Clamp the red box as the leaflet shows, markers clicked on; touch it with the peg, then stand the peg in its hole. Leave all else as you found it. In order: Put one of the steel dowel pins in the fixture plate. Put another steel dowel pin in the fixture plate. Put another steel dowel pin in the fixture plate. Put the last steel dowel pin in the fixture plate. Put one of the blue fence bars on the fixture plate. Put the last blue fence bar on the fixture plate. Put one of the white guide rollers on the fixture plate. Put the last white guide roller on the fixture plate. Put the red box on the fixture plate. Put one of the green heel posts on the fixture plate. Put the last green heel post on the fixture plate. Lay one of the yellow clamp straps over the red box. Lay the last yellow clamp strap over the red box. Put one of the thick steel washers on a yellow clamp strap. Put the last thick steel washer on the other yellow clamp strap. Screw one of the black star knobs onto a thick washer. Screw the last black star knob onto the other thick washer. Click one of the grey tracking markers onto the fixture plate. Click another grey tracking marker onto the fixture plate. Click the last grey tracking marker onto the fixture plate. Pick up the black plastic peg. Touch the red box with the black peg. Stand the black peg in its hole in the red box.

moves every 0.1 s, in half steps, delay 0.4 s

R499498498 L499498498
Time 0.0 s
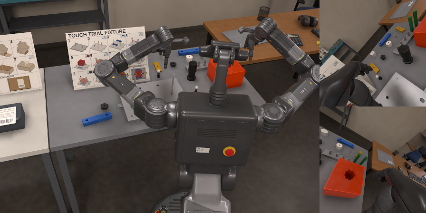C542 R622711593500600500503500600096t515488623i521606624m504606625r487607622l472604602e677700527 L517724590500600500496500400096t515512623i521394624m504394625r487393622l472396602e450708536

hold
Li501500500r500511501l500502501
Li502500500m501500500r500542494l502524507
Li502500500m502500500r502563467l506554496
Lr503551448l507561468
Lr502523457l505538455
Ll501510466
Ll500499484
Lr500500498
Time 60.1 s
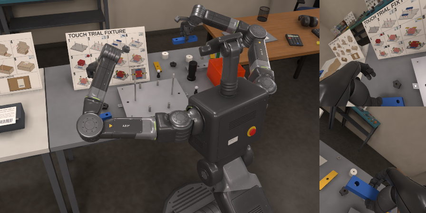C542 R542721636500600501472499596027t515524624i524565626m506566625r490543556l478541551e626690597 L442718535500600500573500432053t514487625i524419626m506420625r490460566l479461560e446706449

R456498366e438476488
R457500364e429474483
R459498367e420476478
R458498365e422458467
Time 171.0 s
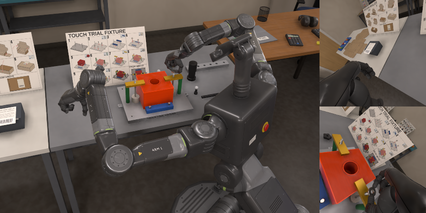C542 R527730573505600495427507567010t518529607i518563608m506545565r490542558l478541552e610680602 L424718483500600500596500473061t515491625i524415625m506416626r490459566l478460559e474706412

R502512499
R502512499499500498500
R503512501
R503510501
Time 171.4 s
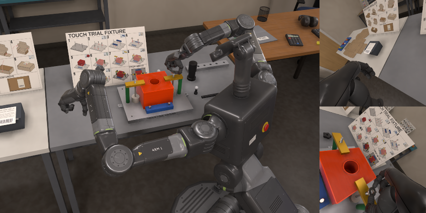C542 R527732573505600495427507568010t518529607i518563608m506545565r490542558l478541552e610681602 L424718483500600500596500473061t515491625i524415625m506416626r490459566l478460559e474706412

R503510501
R503510501
R503510501
R503508501
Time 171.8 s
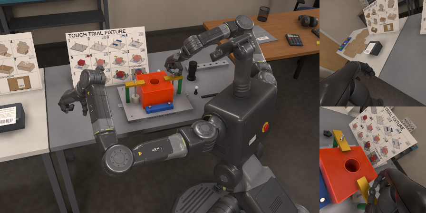C542 R527734573506600495427508567010t518529607i518563608m506545565r490542558l478541552e609682603 L424718483500600500596500473061t515491625i524415625m506416626r490459566l478460559e474706412

hold
hold
Ri501496499
Rt500501499i500498500
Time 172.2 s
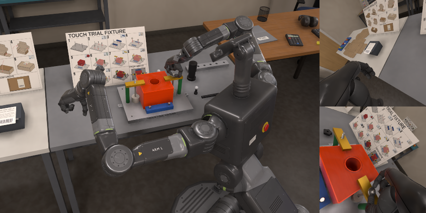C542 R527737573506600495427508567010t518529607i518563608m506545565r490542558l478541552e609683603 L424718483500600500596500473061t515491625i524415625m506416626r490459566l478460559e474706412

R503496501t500499500i499500500
Ri500501500
R503492501t500498500i500502500
R504472500t500497500i500503500
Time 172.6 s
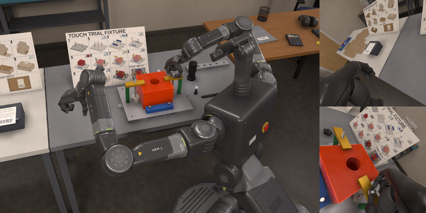C542 R527737573506600495427508567010t518529607i518563608m506545565r490542558l478541552e609683603 L424718483500600500596500473061t515491625i524415625m506416626r490459566l478460559e474706412

R509452505t499493500i499508499m500499504r500500502l500500502
R530454533501500502500t499492501i499509499m500500506r500500504l500500503e545488502
R553472566t499495500m500499507r500499504l501498505e580508513
R573498592t499498499m500500505l500499503e607530519
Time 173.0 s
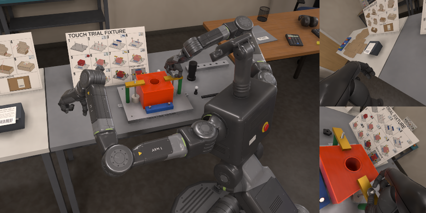C542 R527735573506600495427508568013t518527607i518565608m506545565r490542558l478541552e609683603 L424718483500600500596500473061t515491625i524415625m506416626r490459566l478460559e474706412

R583514603501500502500m500500503r500500502e618546516
R584522605m500500502r500500502l500500502
R583524603
R583522603503500501500r499500502
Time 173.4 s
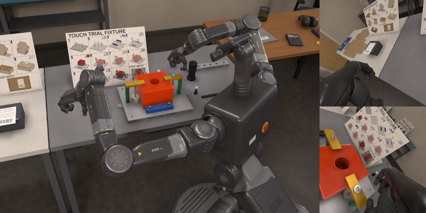C542 R536729584505600496427507568024t516520607i517574607m506543572r490541562l479540557e624684605 L424718483500600500596500473061t515491625i524415625m506416626r490459566l478460559e474706412

R583522603
R584522605r500499501l501499501
R584522605501500502500r500499501
R584522607
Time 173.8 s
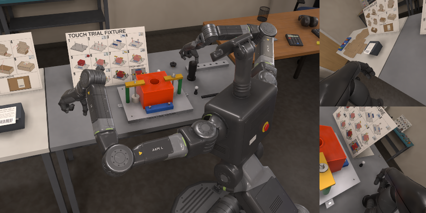C542 R551733602505600496427506568024t516520606i517574607m506543574r490541564l478540558e641692605 L424718483500600500596500473061t515491625i524415625m506416626r490459566l478460559e474706412

R584522605503500503500r500499501
R583522603
R583522603
R584522605
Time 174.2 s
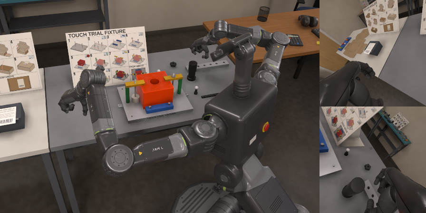C542 R569739626503600497426505568024t516520606i517574607m506543574r490541565l479539560e663704600 L424718483500600500596500473061t515491625i524415625m506416626r490459566l478460559e474706412

R584522605503502501500
R584522605
R583522603503500503500
R584522605e491496508
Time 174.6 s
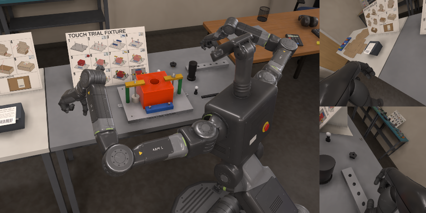C542 R586744647502600497426504568024t516520606i517574607m506543574r490540566l479539560e670708595 L424718484500600500596500473061t515491625i524415625m506416626r490459566l478460559e474706412

R581522604e479492516
R581520604503500501500e465488524
R579522601e448490530
R568514586
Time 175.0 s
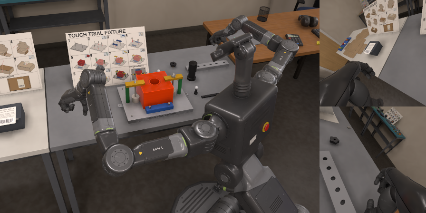C542 R602749668501600498427502568024t516520606i517574607m506543574r490540566l479539560e671709595 L424718484500600500596500473061t515491625i524415625m506416626r490459566l478460559e474706412

R553512566504500500500
R529506535
hold
R502496499
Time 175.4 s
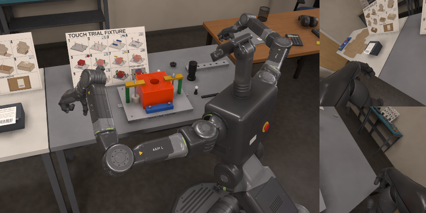C542 R618753688500600499426501568024t516520606i517574607m506543574r490540566l479539560e661707601 L424718484500600500596500473061t515491625i524415625m506416626r490459566l478460559e474706412

hold
hold
hold
hold
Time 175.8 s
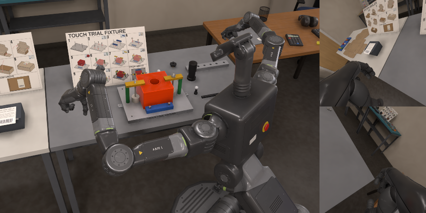C542 R621754693500600500426500568024t516520606i517574607m506543574r490540566l479539560e656707603 L424718484500600500596500473061t515491625i524415625m506416626r490459566l478460559e474706412

R498496496
hold
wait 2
B501501503
B503503514
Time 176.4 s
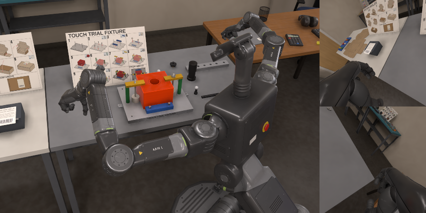C542 R621754693500600500426500568024t516520606i517574607m506543574r490540566l479539560e657707603 L424718484500600500596500473061t515491625i524415625m506416626r490459566l478460559e474706412

B507507529
B510512544
B513515556
B516518565
B517519571
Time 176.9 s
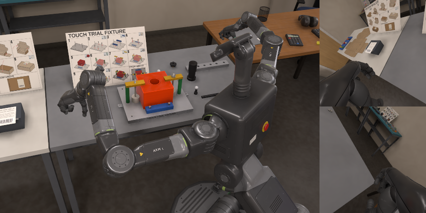C542 R612754694499600500424499565024t516520606i517574607m506543574r490540566l479539560e650707605 L423717477500600499597500476061t515491625i524415625m506416626r490459566l478460559e475706407

B517520574
B517520574
B516519570
B514517564
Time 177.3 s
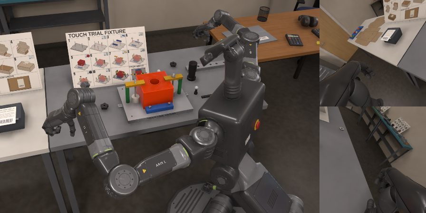C542 R562754691500600500413500550024t516520606i517574607m506543574r490540566l479539560e616707611 L416718444500600500600500495061t515491625i524415625m506416626r490459566l478460559e480706385

B512514554
B510510541
B507507526
hold
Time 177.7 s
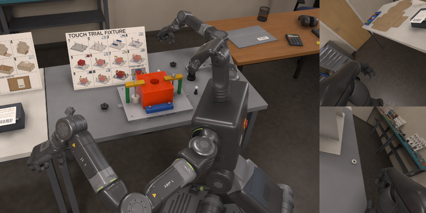C542 R508754678500600500405500531024t516520606i517574607m506543574r490540566l479539560e578707611 L416718405500600500599500515061t515491625i524415625m506416626r490459566l478460559e491706361

hold
hold
hold
hold
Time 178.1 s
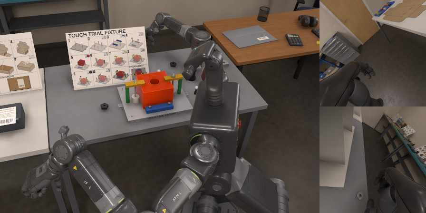C542 R487754669500600500403500523024t516520606i517574607m506543574r490540566l479539560e562707608 L418718390500600500597500524061t515491625i524415625m506416626r490459566l478460559e497706352

hold
hold
hold
hold
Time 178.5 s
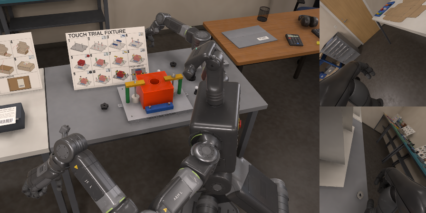C542 R488754670500600500403500523024t516520606i517574607m506543574r490540566l479539560e563707608 L419718391500600500597500523061t515491625i524415625m506416626r490459566l478460559e497706352

R498516496i500499500
R498536495t500503499i500497499m500500498r500501498l500501499
R498548496500498500500t501500500i500499500m499500500r500501500l500501500
R501544497t500502500i500498500m500500499r500500499l500500499
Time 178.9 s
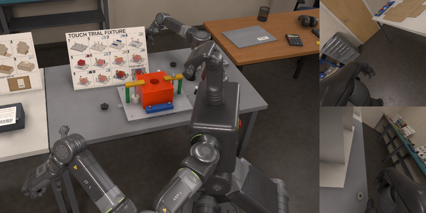C542 R488754670500600500403500523024t516520606i517574607m506543574r490540566l479539560e563707608 L419718391500600500597500523061t515491625i524415625m506416626r490459566l478460559e497706352

R501528497t501500501i500501501m500500501r500500501l500500501
R501508497500500500500
Rr500500501
hold
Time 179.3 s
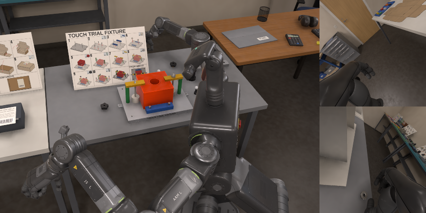C542 R487763669500600500402500522022t516521606i517572607m506543573r490541565l479539559e562710609 L418718391500600500597500523061t515491625i524415625m506416626r490459566l478460559e497706352

hold
R502510499
R504522498
R504530498
